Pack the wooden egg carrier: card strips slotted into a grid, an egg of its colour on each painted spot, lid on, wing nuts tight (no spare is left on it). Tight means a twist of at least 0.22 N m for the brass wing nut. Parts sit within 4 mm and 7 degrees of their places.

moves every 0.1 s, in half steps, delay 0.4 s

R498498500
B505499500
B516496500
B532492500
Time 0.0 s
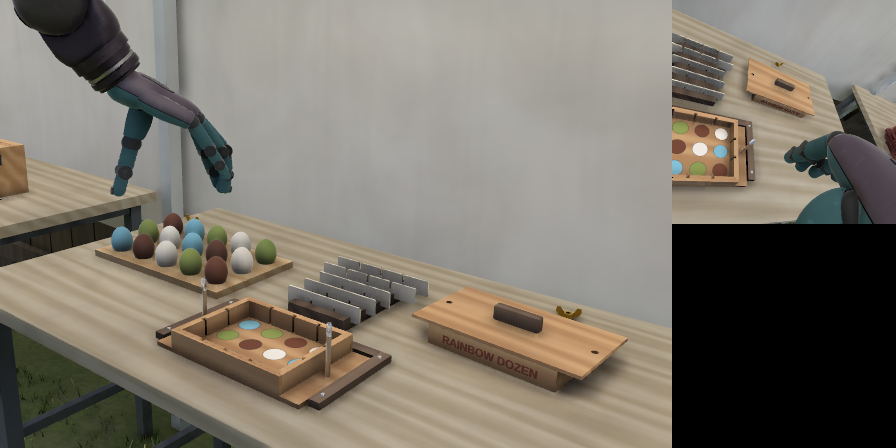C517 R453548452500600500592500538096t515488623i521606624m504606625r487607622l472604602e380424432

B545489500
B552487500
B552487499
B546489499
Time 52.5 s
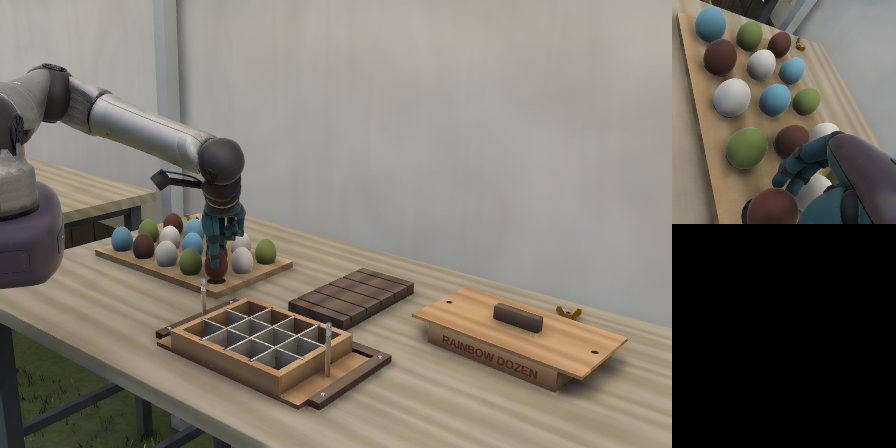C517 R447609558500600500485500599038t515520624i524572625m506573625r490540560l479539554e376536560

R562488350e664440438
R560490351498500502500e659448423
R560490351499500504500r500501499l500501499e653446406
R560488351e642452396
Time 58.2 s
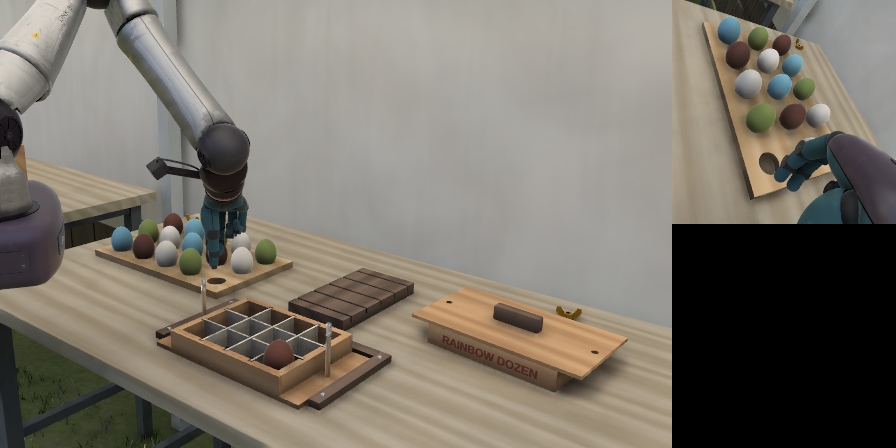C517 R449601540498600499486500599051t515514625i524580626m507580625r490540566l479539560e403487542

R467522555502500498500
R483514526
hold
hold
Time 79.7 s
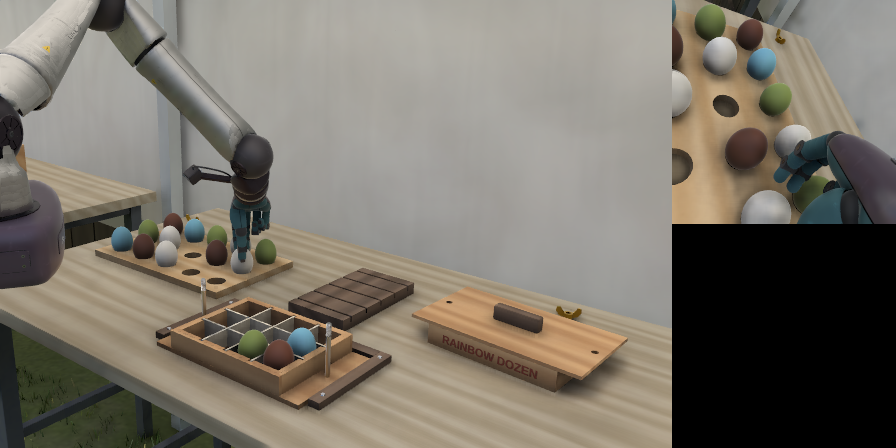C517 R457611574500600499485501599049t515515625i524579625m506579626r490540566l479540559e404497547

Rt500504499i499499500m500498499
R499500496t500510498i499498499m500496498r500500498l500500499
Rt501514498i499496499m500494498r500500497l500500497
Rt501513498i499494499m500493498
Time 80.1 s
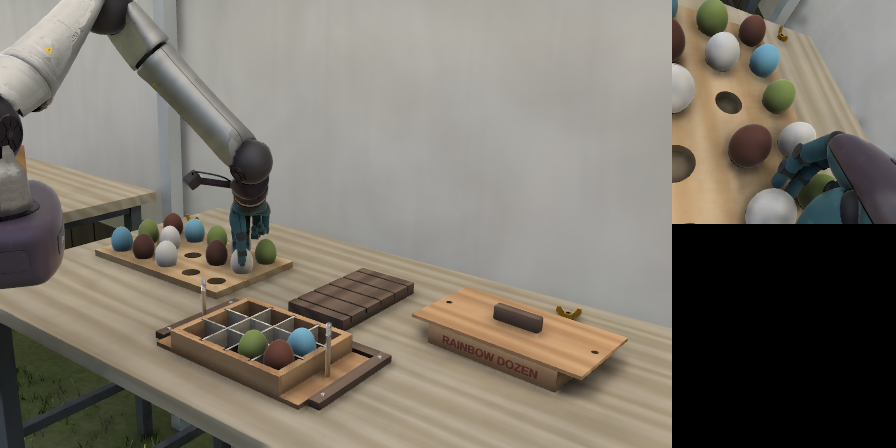C517 R457613574500600500485500599040t515518625i524572626m506572626r490540566l479540559e405498548

R500496498r500500497l501500497
R500488498r500500497l501501498e494496499
R499474496l501501498e489488496
R510460479r500500497l500500498e495478489
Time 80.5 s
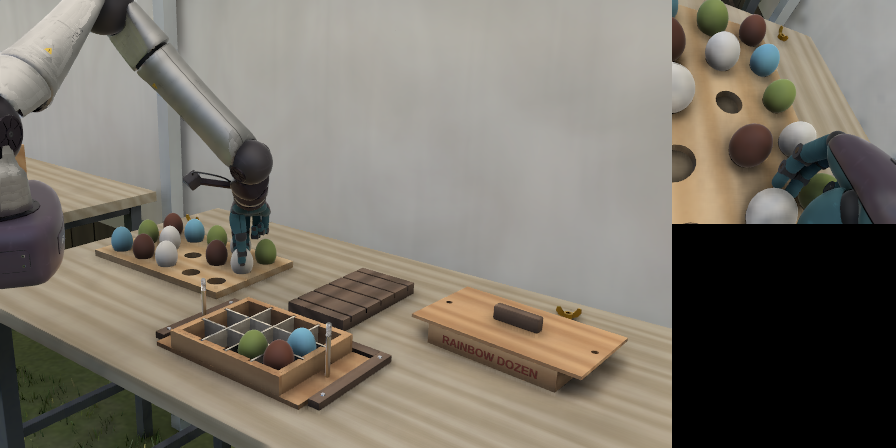C517 R457614574500600500485500599038t515520624i524572625m506572626r490540564l479540558e405498548

R525450449e512472481
R542452416500500502500r500501497l500500498e535474474
R556464387501500504500e557486473
R565478372e573498471
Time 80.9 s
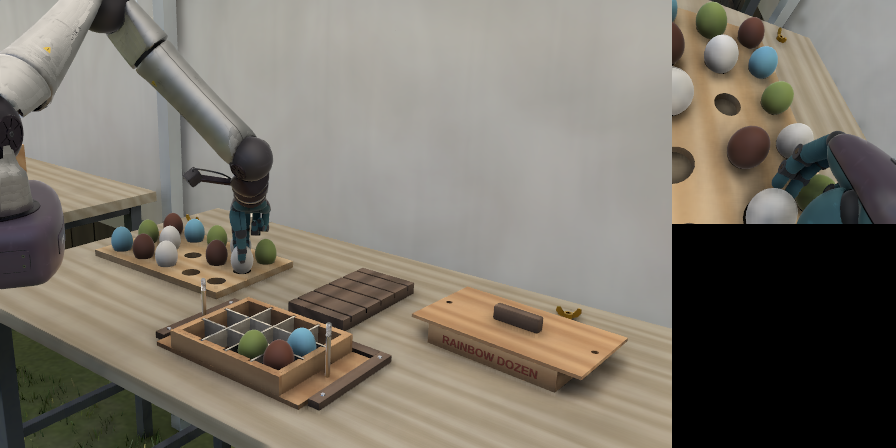C517 R457612574500600499485501599038t515520624i523572626m506572626r490540561l479540555e404497548

R569486363499500504500r500501498l500501498e584508471
R569490361e589512465
R569490361499500504500e590516463
R569490361t500512498r499501499e593520456
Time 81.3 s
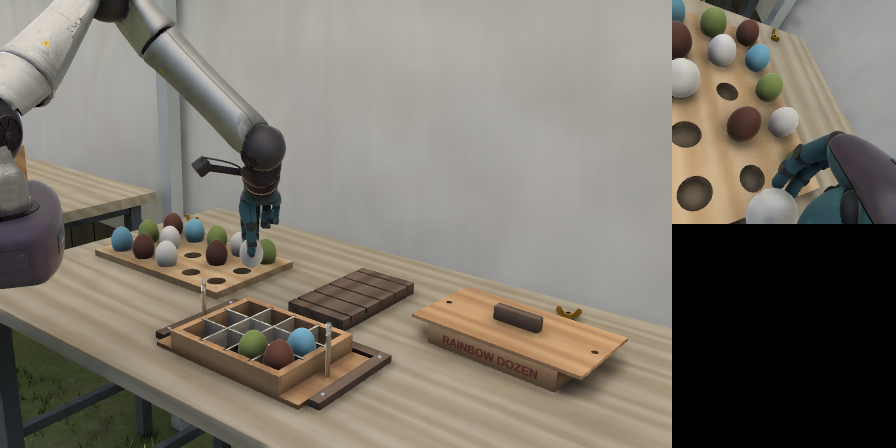C517 R465604560499600500485500599038t515520624i523572626m506572626r490541558l479540553e408493544

R571490361e593524450
R569490361499500504500e594526444
R569490361e592530438
R569492361e589532432
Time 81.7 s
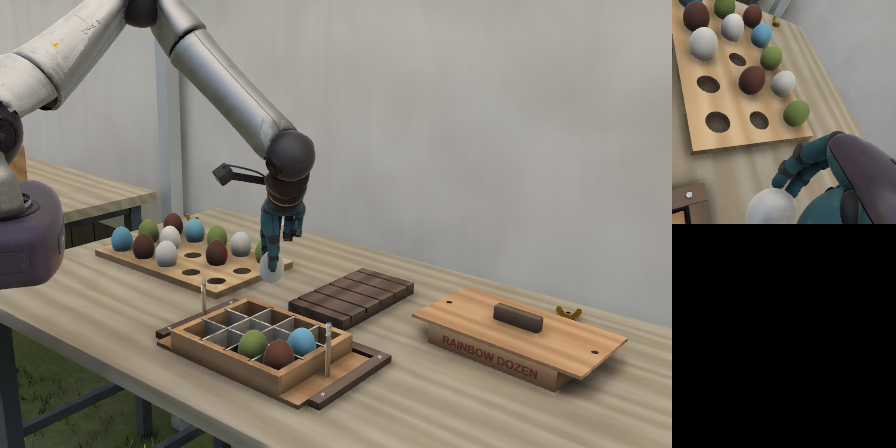C517 R475603540497600499485500599038t515520624i523572626m506572626r490542556l478541551e423494538

R567496364498500502500e586536427
R557504382e577538431
R542516413500500502500e560538447
R524520445500500502500
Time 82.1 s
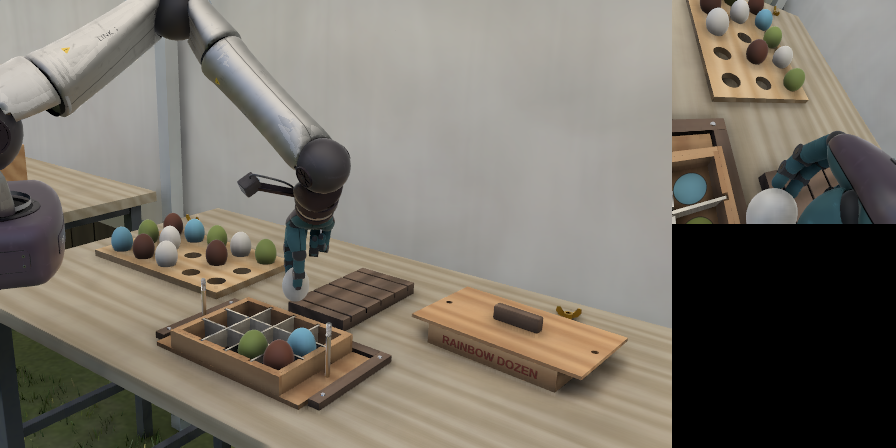C517 R487601517495600499485500599038t515520624i523572626m506572626r490542556l478541551e439498529

hold
R504506491
hold
hold
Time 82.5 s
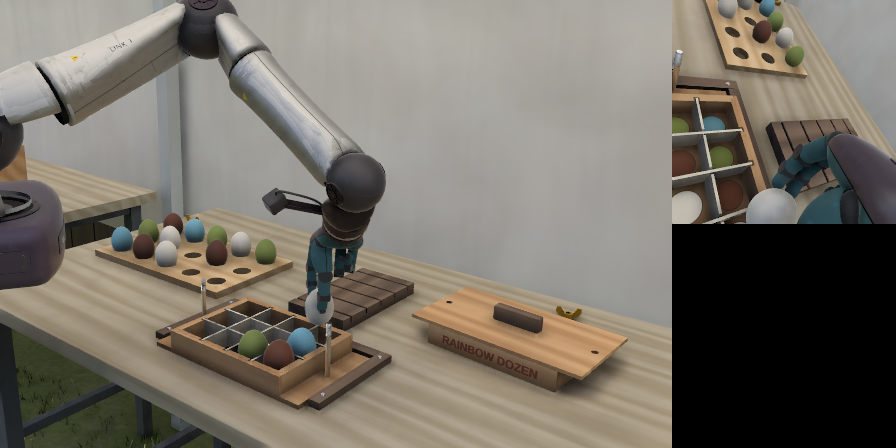C517 R497602496494600499485500599038t515520624i523572626m506572626r490542556l478541551e452504518

hold
hold
hold
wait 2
R498514500
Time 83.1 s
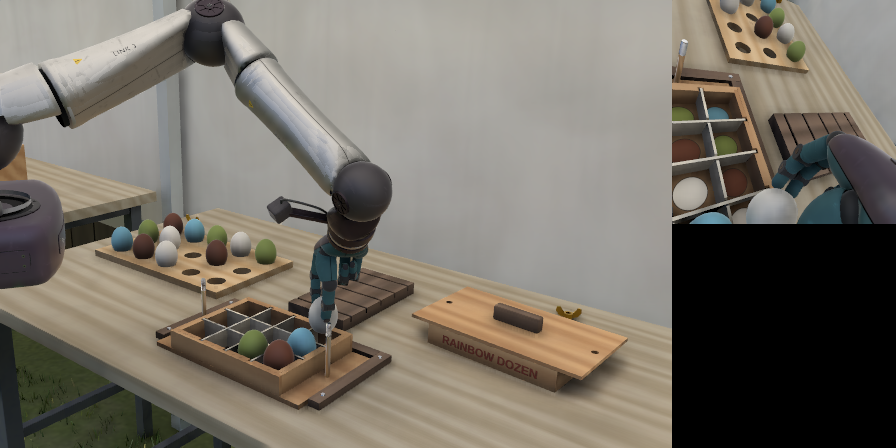C517 R499604493493600499485500599038t515520624i523572626m506572626r490542556l478541551e454507516

R496532501
R496542499
R498542498
R500530498
R500518498t501509499i500496499m500495499
Rt500503500i500499500m500498500
Rt500499500i500501500m500501500
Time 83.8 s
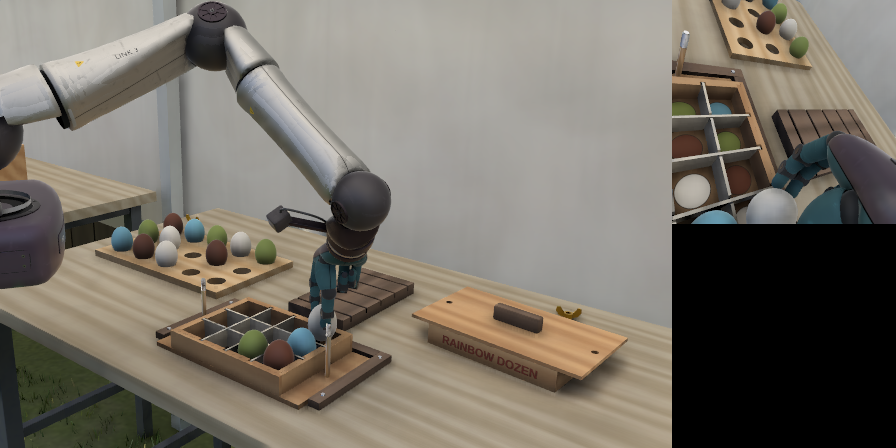C517 R499608494493600499485500599038t515520624i523572626m506572626r490542556l478541551e455509516

R498498498t500497500i500503500m500503500e497506507
Rt500496500i500504500m500504500
hold
Rt500499500i500503500m500503500r500500503l500500502
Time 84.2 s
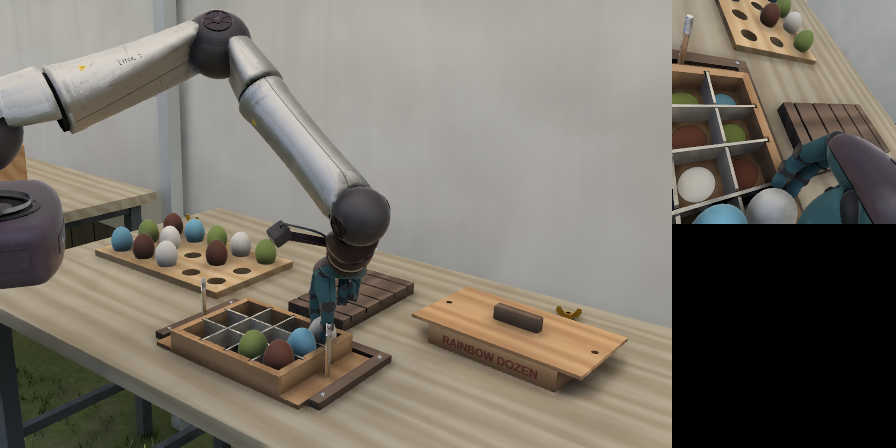C517 R499612493493600499485500599038t515519625i524572626m506573626r490542556l478541551e457511515

Rr500499504l500499503
Rt500501500i500501500r500498507l501498506
R498484500m500500499
R498462502r500500504l500500503
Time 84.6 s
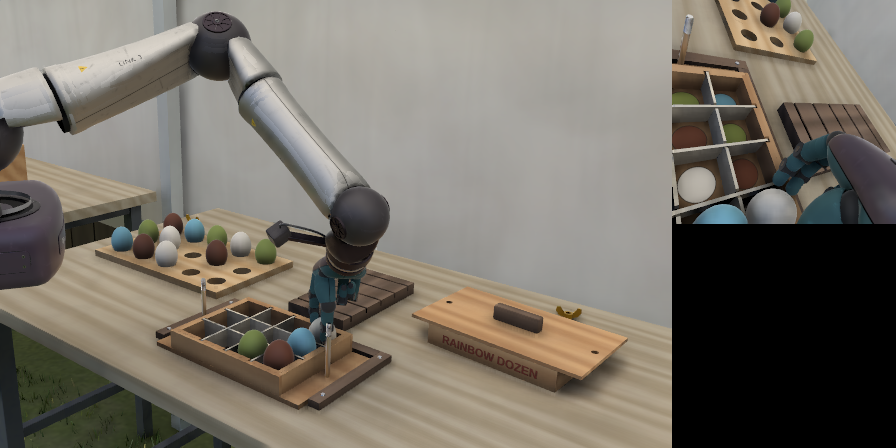C517 R499612493493600499485500599046t515515625i524576626m506576626r490542556l478541551e457512516

R489440523r500500502l500500502
R472430558500500498500r500500502e446442541
R457438598t500498500i500502500m500502500l501500502e424440562
R443460628499500496500r500500502e410448574
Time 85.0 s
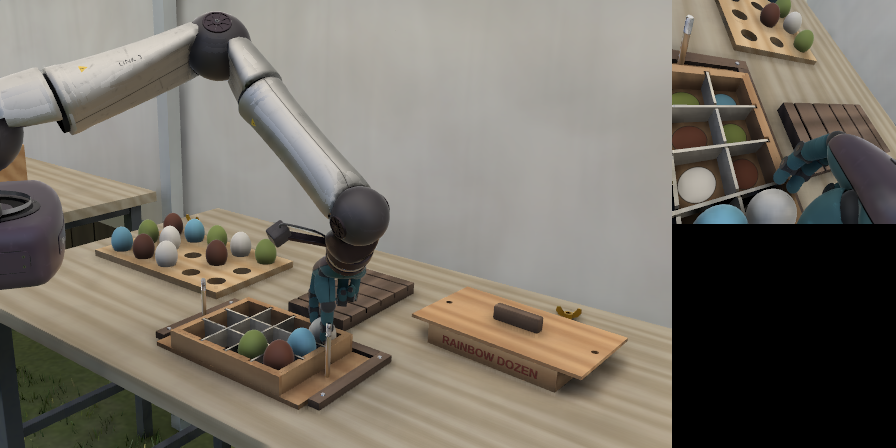C517 R499612494493600499485500599047t515516625i524578626m506578626r490540562l479539556e456512516

R436480642l501500501e404458573
R431494649502500498500e403466569
R430500649502500498500e403472561
R432502651e404476555
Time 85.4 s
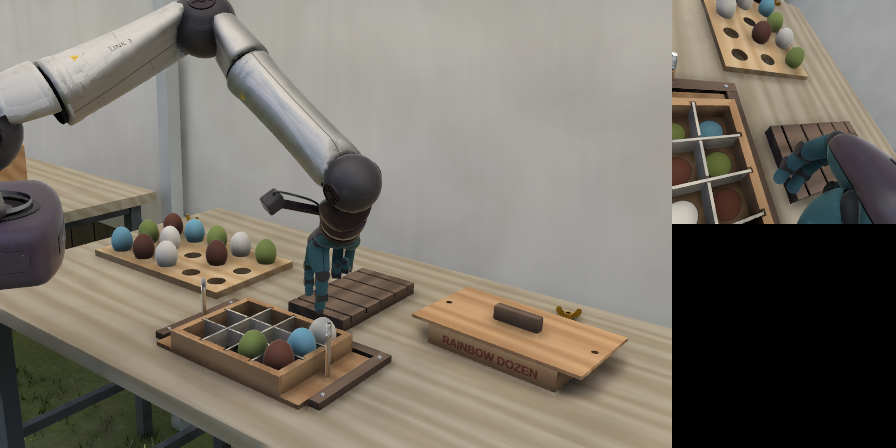C517 R495602502494600499485500599047t515516625i524578626m506578625r490541565l478539558e449503521

R432504651502500498500e405482550
R432504651502500498500e407486544
R431504649502500498500e408490539
R431502649502500498500e413494534
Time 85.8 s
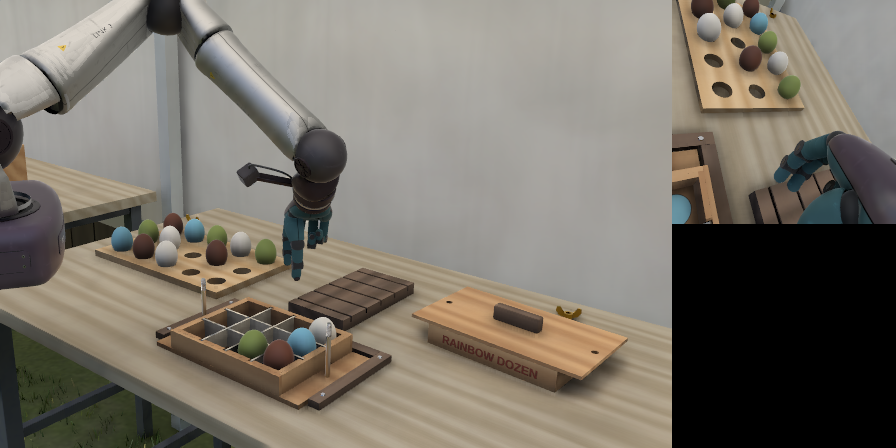C517 R486599523495600499485501599050t515514625i524579626m506579625r490541566l479539559e432496533

R432502651501500496500e417498531
R432502651e420504528
R432504651e426512527
R431504647502500498500e434518525
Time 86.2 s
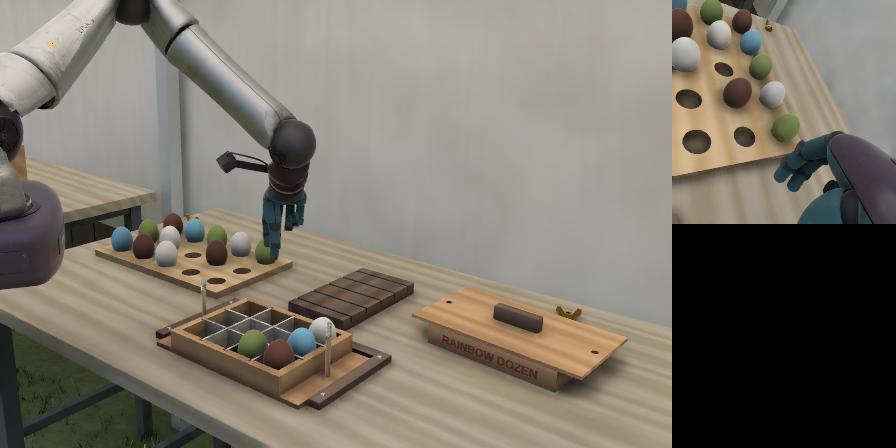C517 R473601553497600499485501599050t515514625i524579626m506579625r490541566l479539559e416494541

R439510629503500497500e446524525
R453520599
R471522560
R486514530
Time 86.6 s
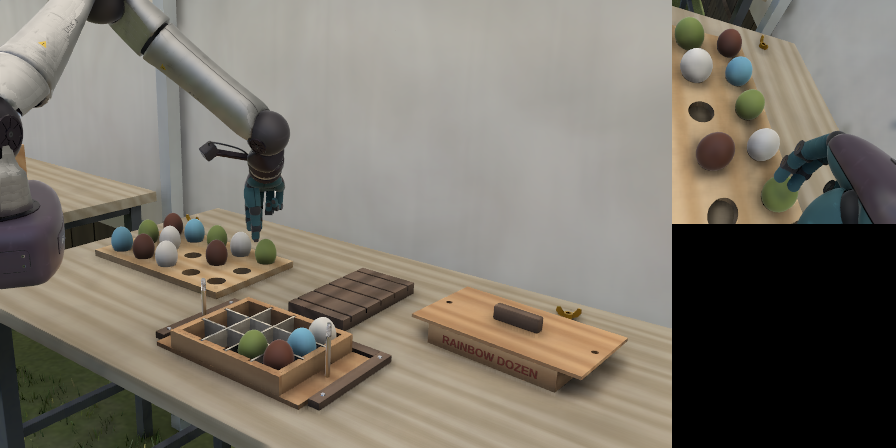C517 R463601575498600499485501599050t515514625i524579626m506579625r490541566l479539559e403494546

hold
R498500500
hold
hold
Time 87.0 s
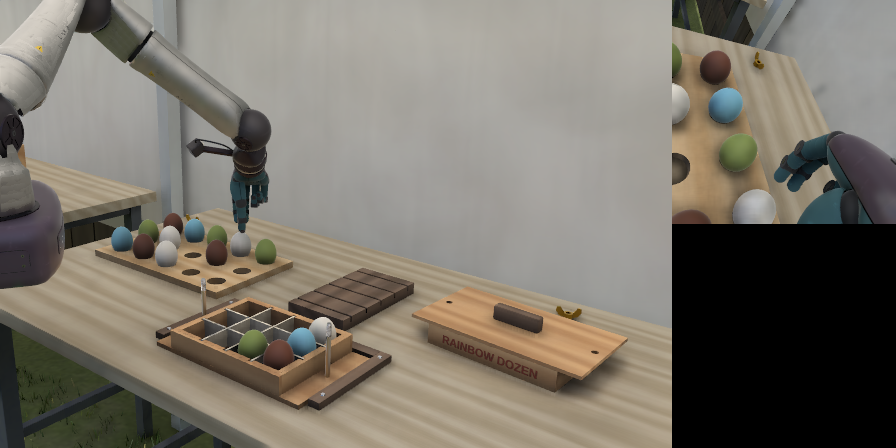C517 R454604597499600499485500599050t515514625i524579626m506580625r490541566l479539559e396498550

hold
hold
R501496496
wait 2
R499498496
hold
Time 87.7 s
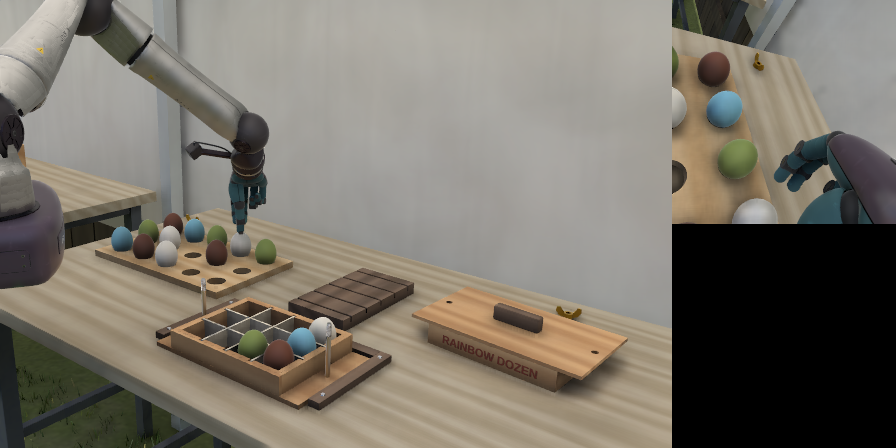C517 R453605599500600500485500599050t515514625i524579626m506580625r490541566l479539559e396499550

hold
R500514498
R500532498500500498500
R500544498
R497544497t500506500i500495500m500495500
R499532496
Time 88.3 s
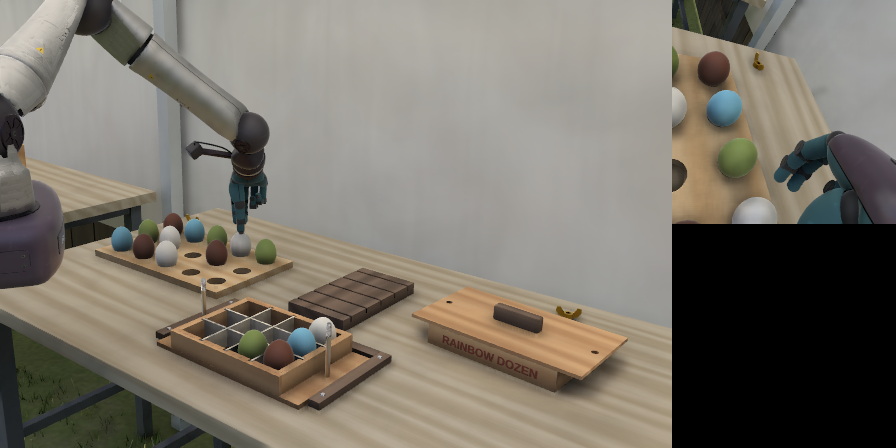C517 R453605599500600500485500599050t515514625i524579626m506580625r490541566l479539559e396499550

R499518496i500494500
Rt500505500i500494500m500495500
Rt500499500i500494500
Ri500499500m500495501
